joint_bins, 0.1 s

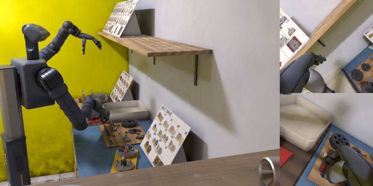R joints 27 0 -52 87 -11 -83 77, 530 52 847, 7 19 -98, 94 -34 0, 2, tips 15 33 125, 16 57 126, 7 43 66, -9 41 59, -21 40 53. L joints 110 37 -60 113 80 -92 48, 470 71 1373, 25 -6 -97, -85 46 -24, 96, tips 15 12 123, 21 -106 124, 4 -106 125, -13 -107 122, -28 -104 102. Torso joints 770. Camera -460 -1789 1609, 56 79 -26, 81 -58 -1

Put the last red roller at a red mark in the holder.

130 139 131 144 141 124 112 0 128 128 128 128 128 128 128 129 127 127 129 128 128 128 128 128 128 128 128 128 128 128 255 128 128 128 128 128 128 128 128 128 128 128 128 128 128 128 128
